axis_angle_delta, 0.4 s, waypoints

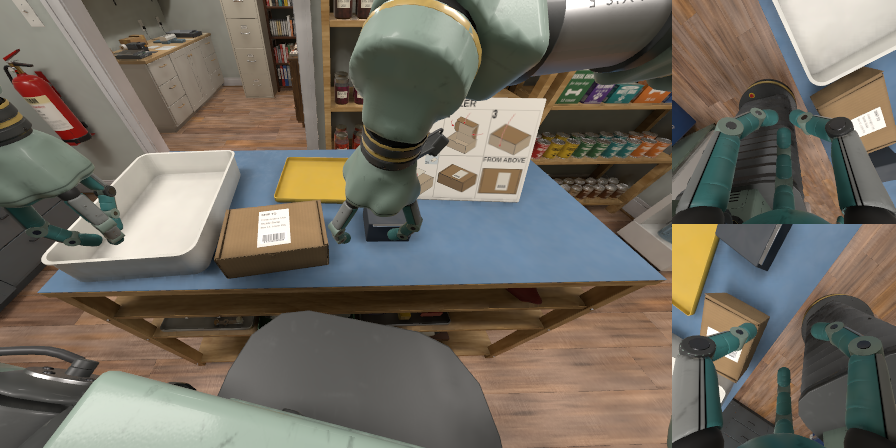R 353 14 230, 23 7 -97, -93 -26 -24, 70, tips 0 -43 146, 37 22 147, -37 21 147. L 253 401 233, 0 0 -100, 96 27 0, 16, tips 0 16 147, 14 -8 146, -14 -8 147. Base. Head 11 47. Camera 102 17 490, 67 13 -73, 19 -98 0

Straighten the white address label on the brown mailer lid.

done
